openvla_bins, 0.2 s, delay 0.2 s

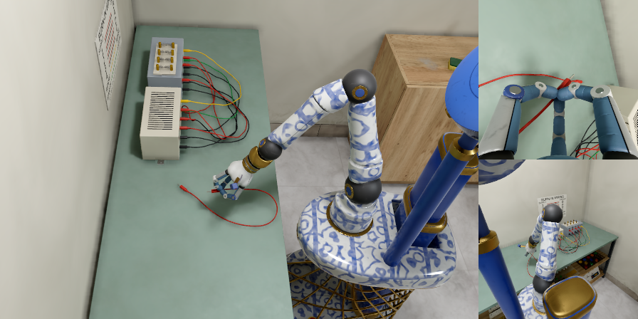R -66 104 1592, -64 55 53, -47 -83 29, 1, tips 0 -9 133, 6 3 130, -7 6 134. Base. Camera 1397, 7 -65 -76

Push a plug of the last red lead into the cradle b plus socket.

127 126 130 128 128 129 0 128 128 128 128 128 128 129 128 128 128 128 128
